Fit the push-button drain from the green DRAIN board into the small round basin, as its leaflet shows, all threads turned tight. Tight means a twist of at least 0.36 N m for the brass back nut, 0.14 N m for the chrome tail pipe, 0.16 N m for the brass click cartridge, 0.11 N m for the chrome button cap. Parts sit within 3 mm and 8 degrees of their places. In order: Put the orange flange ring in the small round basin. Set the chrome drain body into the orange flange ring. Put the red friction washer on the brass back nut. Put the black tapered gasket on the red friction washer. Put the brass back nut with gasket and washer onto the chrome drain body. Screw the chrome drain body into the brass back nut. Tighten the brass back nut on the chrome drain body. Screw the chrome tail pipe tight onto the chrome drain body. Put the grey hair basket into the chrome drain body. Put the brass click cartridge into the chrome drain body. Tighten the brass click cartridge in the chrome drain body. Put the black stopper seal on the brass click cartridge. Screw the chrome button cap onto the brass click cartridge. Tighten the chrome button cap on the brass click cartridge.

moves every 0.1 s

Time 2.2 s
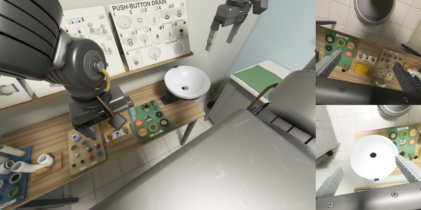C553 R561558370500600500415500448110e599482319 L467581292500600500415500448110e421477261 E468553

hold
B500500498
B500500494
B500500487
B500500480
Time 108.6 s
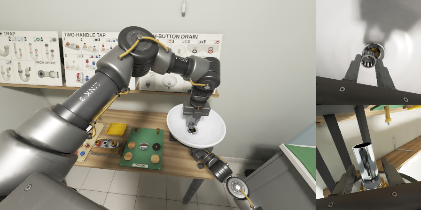C539 R543643354449500586414500449056e599639234 L542613351500600500599500490031e485523336 E521540

R500499498 L501501500
R506499489 L505506499
R513500478 L509512499
R520500467 L509517499
R524500461 L507519499
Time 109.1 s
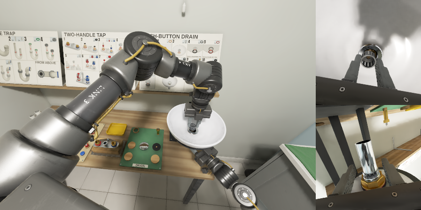C539 R548643346449500586414500449056e603638226 L545617350500600500599500490031e488527336 E521540

R525500459 L503517499
R523500461 L500512500
R518500468
R514499477
R508500487 L500501500
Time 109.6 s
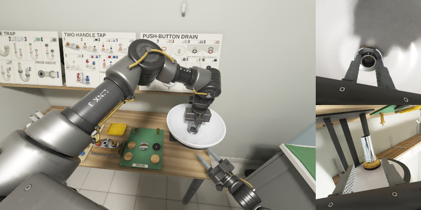C539 R559643329449501586414500449056e613635209 L546622350500600500599500490031e489530336 E521540

hold
hold
hold
hold
L500501500500500500510
L500501500500500500509
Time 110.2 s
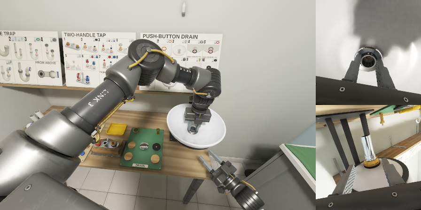C539 R560643327449500586414500449056e613634207 L546622350500600500599500490031e489531336 E521540

hold
hold
L500498500
L500486501501500500500
L497472501502500500500
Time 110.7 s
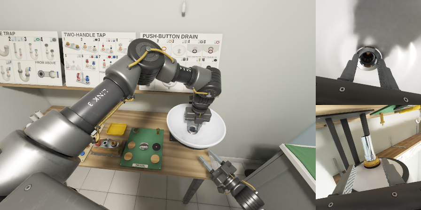C539 R559643327449500586414500449056e613634207 L546621350500600500599500489040e489529336 E521540

L486461501503500500500
L474459501503500500500
L462463503503500500500
L454470504503500500500
L447481504504500500500e447477509
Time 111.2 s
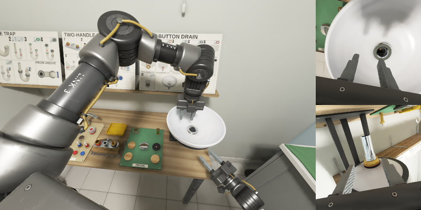C539 R559643328449500586414500449056e613634208 L534603351500600506599500490040e473515339 E521540

L444490503504500500500e445483508
L443497502503500500500e445490508
L443502502503500500500
L446511504504500500500
L449522505504500500500
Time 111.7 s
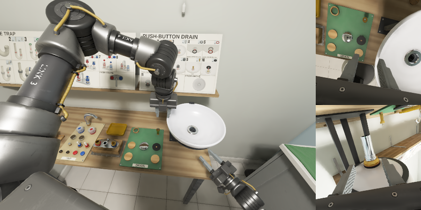C539 R560643328449500586414500449056e613634207 L503601353502599514599500489040e445511343 E521540

L461535506504500500500
L473546507504500500500
L485553508504500500500e496533513
L492555508504500500500e503536513
L497555512504500500500e508538512
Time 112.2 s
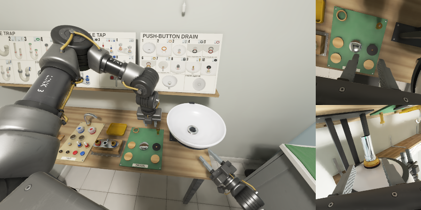C539 R559643327449500586414500449056e613634207 L490624357502598521599500489040e437526349 E521540

L501552517503500499500
L506549525
L512543532e510541507
L518534538499500500500e514538505
L521526539498500500500
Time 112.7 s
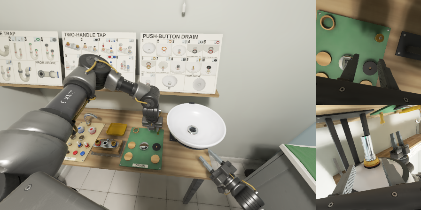C539 R560643327449500586414500449056e613634207 L494649370502598522599500490040e442547353 E521540

L520517533498500500500
L516512526
L510505515
hold
L501499501
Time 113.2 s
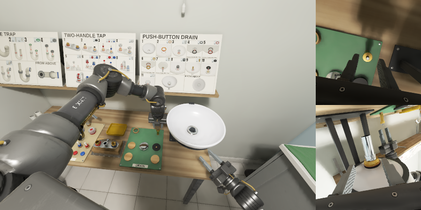C539 R559644327449500586414500449056e613634207 L500655381502598520599500490040e450553353 E521540

hold
hold
hold
L500507500499501500500
L500515500
L500519499
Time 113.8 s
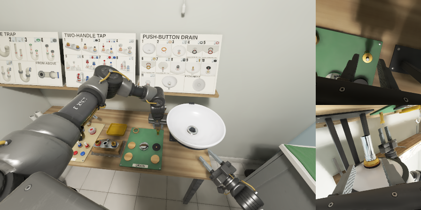C539 R559644328449500586414500449056e613634207 L500656382502598520599500489040e450555353 E521540

L500518500
L500514500
L500510500
L499505499
hold
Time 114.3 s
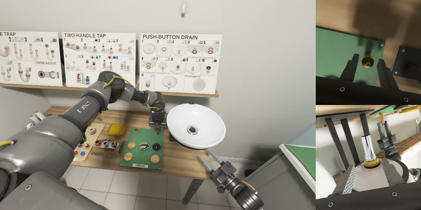C539 R560644327449500586414500449056e613634207 L500664381502598519599500489040e452560353 E521540

L500500500
L500500500500500500475
hold
hold
hold
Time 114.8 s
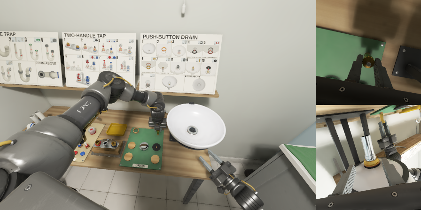C539 R560644327449500586414500449056e613634207 L500664381502598519599500489024e451560353 E521540

hold
hold
L500491500
L499481498
L494473488500498500500
L487470475500496500500e481475501
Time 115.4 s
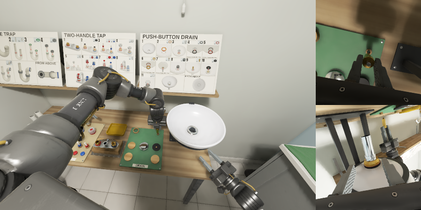C539 R559644327449500586414500449056e613634207 L499656378502598520600500491024e449555353 E521540

L480469465500495500500e477472500
Re502500501 L477469459500494500500e475474499
L479464460499493500500
L485457465499493500500
L492450475499493501500
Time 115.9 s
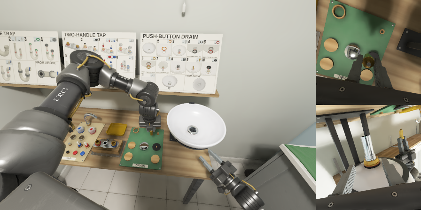C539 R560643327449500586414500449056e614634207 L490637360501598520600499501024e437541352 E521540

L499444484499493501500
L503442491499493501500e503450487
L505441493500493501500e505444483
L506441494500493500500e505447480
L508442494500493500500e506448477
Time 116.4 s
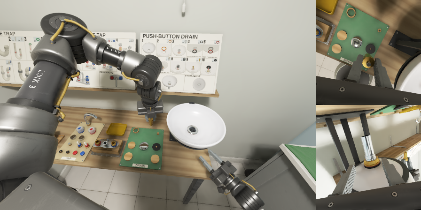C539 R559643327449500586414500449056e614634208 L491607355498598520599499514024e437517345 E521540

L517446495500492500500e515454476
L529453495500492501500e527465480
L543466495499492500500e542474481
L552480497500492500500e553481481
L556493498500493500500e558494485
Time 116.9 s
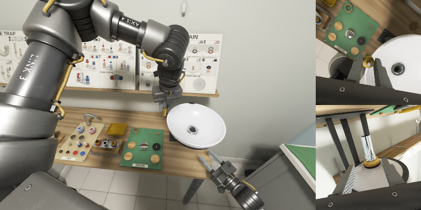C539 R559643327449500586414500449056e614634208 L510589353494598519596500528024e454499335 E521540

L557502498500493500500e558506489
L555513497500493500500e557517492
L551523497501493499500e554523492
L545532496501494499500
L537536497501494499500
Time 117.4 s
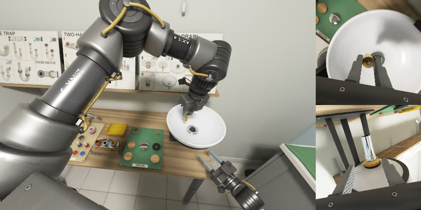C539 R559643327449500586414500449056e613634207 L536599351492598518592500539024e482507330 E521540

L527534497500495500500
L518528498500496500500
L508516499
L502506499
hold
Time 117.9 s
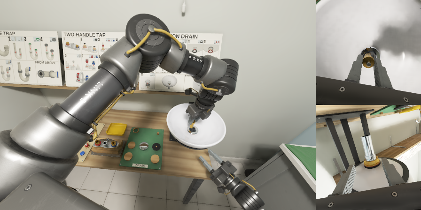C539 R559643327449500586414500449056e614634207 L543609350491598518590500543024e492517329 E521540

hold
hold
L504507500
L507515500
L507521500
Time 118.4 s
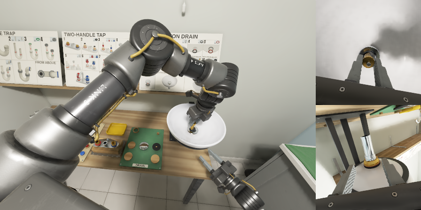C539 R560643327449500586414500449056e614634208 L545613351491598517590500543024e494520329 E521540

L506521500
L503518500
L500513500
L499509500
L499505500
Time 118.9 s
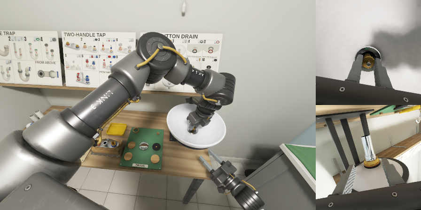C539 R560643327449500586414500449056e614634207 L546620351491598518590500543024e496526330 E521540

L500503500
L500503500
L500502500
hold
hold
L500501500500508500500
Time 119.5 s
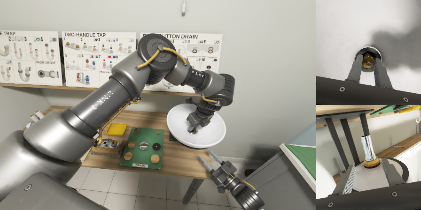C539 R560643328449500586414500449056e614634208 L546621351491598517590500543024e497526330 E521540

L500501500500516500500
L500501500500519499500e494492502
L500501500500518500512
L500501500500512500500
hold
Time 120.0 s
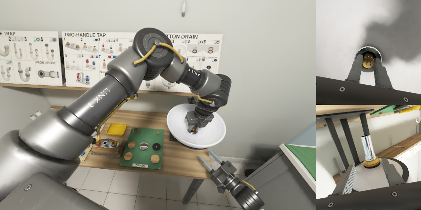C539 R560643328449500586414500449056e614634208 L546621351496598519598500518026e494524331 E521540

hold
L500500500499500500500
L500500499495498499500
L500499499490495497500
L500499500487493496500
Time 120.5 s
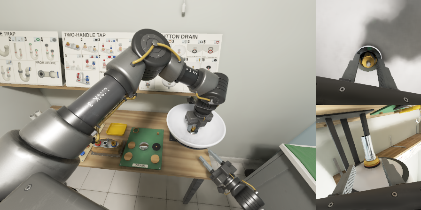C539 R559643328449500586414500449056e613634208 L546621350498599513598500520036e492525333 E521540

L499499500487490497500
L500500500492475498500
L500500499497458499500
L501500499499450499500
L500500500500448500500e497511505
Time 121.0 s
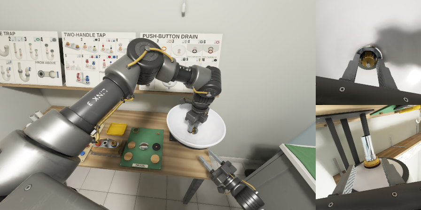C539 R559643328449500586414500449056e613634208 L546621350500600500574500567036e488531337 E521540

L499500501500448500500
L500500500500448500500e500504501
L500500500500448500500e501501500
L500500499500448501500e503499498
L500500499500448500500
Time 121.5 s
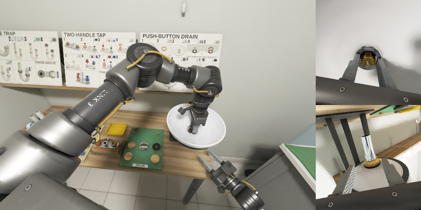C539 R559643327449500586414500449056e614634208 L546621350500600500491500600036e488533338 E521540

L500500500500448500500e500501500
L499500501500447500500
L500499500500451500479e502499499
L500500499500469500500
L500499500500492500500
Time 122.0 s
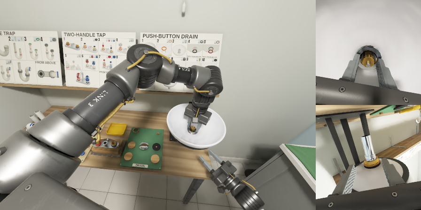C539 R560643327449500586414500449056e614634207 L546621350500600500423500564036e488533338 E521540

L499500500500520500500
L500500500500542500500e503488495
L500500500500554500500
L500500500500556500500
L500500500500555500500
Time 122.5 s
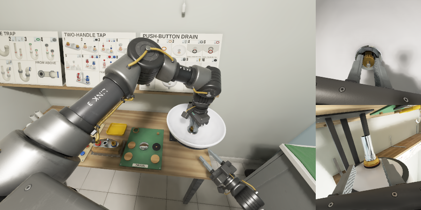C539 R560643328449500586414500449056e614634208 L546621350500600500477500597023e489529336 E521540

L499500500500555500500e504486493
L499500500500555500500
L499500500500555500500e504492495
L500500500500555500500e501499499
L500500500500554500500e499502501
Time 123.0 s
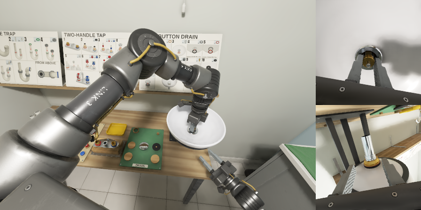C539 R559643328449500586414500449056e613634208 L546621350500600500560500580023e490524334 E521540

L500500500500555500500e500501500
L500500500500556500500e500500500
L500500501500556500500e500500500
L500500501500555500500e500500500
L500500501500555500500e501500499
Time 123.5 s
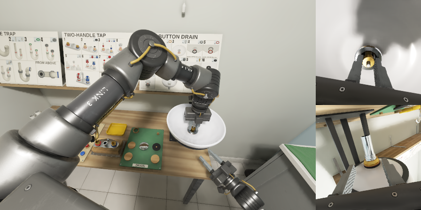C539 R560643328449500586414500449056e614634208 L546621350500600500600500494023e490525334 E521540

L500500501500555500500e500501500
L500500500500555500500e499502501
L500500500500555499500
L500500500500555499500e500499500
L500500500500555500500e500502501
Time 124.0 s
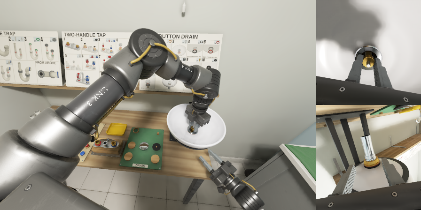C539 R560643327449500586414500449056e614634208 L546621350500600500542500409023e491524333 E521540

L500500500500555500500
L500500500500556500500e501499499
L500500500500556500500e500502501
L500500500499555500500e499503502
L500500500499555500500e500501500
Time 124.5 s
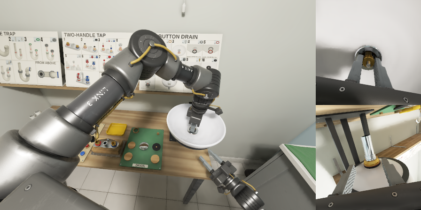C539 R560643327449500586414500449056e613634207 L546622350500600500447500415023e490525334 E521540

L500500500500554500500e501500499
L500500500500556500500
L500500500500552500510
L500500500500534500500
L500500500500510500500
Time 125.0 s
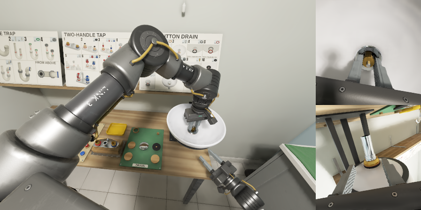C539 R559643328449500586414500449056e614634208 L546621350500600500401500485027e491522332 E521540

L500500500500480500500
L499500500500456500500
L500500500500444500500
L500500500500441500500
L500500500500442500500
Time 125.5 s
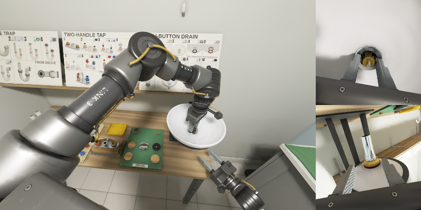C539 R560643327449500586414500449056e614634207 L546621350500600500434500425033e490527335 E521540

L500500500500443500500
L500500500500443500500
L499501500500442500500
L499500500500441500500e500508503
L500500500500442501500e502501499
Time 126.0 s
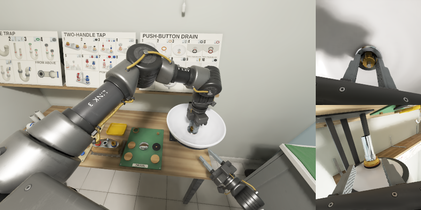C539 R559643327449500586414500449056e614634208 L546622350500600500521500402033e488533338 E521540

L500500499500442501500e501500499
L500500499500443500500e500499500
L500500500500442500500
L500500500500442500500e499501501
L500500500500442500500e501498499
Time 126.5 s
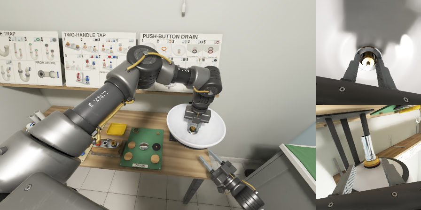C539 R560643327449500586414500449056e614634207 L546622350500600499597500477033e488534338 E521540

L500499500501441500500e500497499
L500500499500441500500e500500500
L500500500500442500500e500499500
L499500500500442500500e501500500
L499500500500442500500e501501500
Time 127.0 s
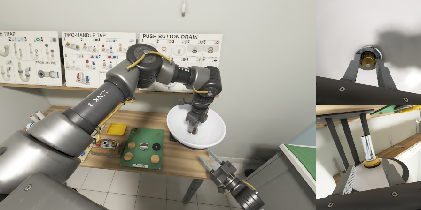C539 R560643327449500586414500449056e614634208 L546622350500600500576499565033e488533338 E521540

L500500500500442500500e500501500
L500500500500446500500e501501500
L500500499500465500500
hold
L500500500500498500500
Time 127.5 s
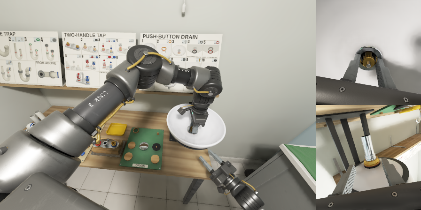C539 R559643327449500586414500449056e613634208 L546622350500600501504499600033e488534338 E521540

hold
hold
L500499500500501500481
L500499500500505500500
L499500500500523500500
L499500500500544500500
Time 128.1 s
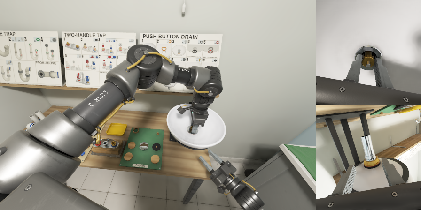C539 R559643327449500586414500449056e613634207 L546622350500600500510500600027e488534338 E521540

L499500500500556500500e501486495
L499500500500558500500
L499500500500558500500
L500500501500557500500
L500500501500558500500
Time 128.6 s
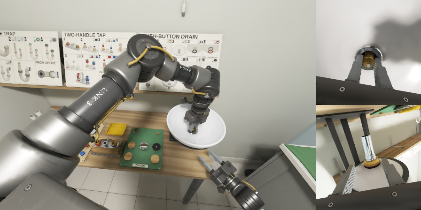C539 R559643328449500586414500449056e614634208 L546622350501600500592500539024e489527335 E521540

L500500501500559500500e504493495
L500500501501558500500e501497498
L500500501501558500500e501499499
L500500501500558500500e502500499
L500500501500557500500e501501500
